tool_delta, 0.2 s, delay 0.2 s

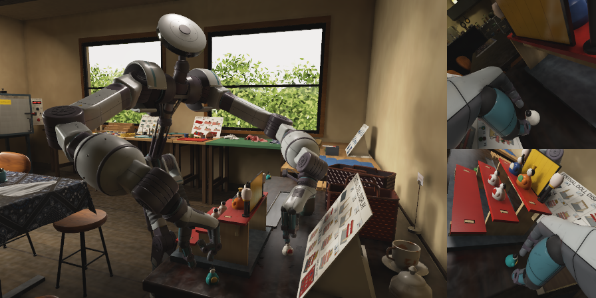R -55 412 735, 5 100 4, 86 -6 50, 19, tips 21 31 154, 22 85 155, 8 54 93. L 230 431 920, -3 100 -5, 55 6 83, 17, tips 21 -32 153, 23 -84 155, 9 -54 92. Base. Camera 496, 0 15 99, 100 -1 0

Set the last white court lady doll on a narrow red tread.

R500500500500500500499t500500500i500500500m500500500 L504494522500500498493t500494499i500505499m500500500 B500500500
